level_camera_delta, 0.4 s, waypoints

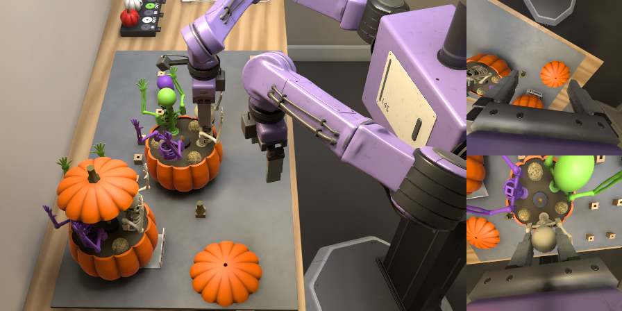R -81 874 876, -5 100 1, -3 -1 100, 43. L 50 807 682, 0 100 0, 25 0 -97, 94. Base. Camera 1100, -1 76 65, 100 2 0

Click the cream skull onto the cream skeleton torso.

R498501500500500499487 L496501500500500500500 B500500500
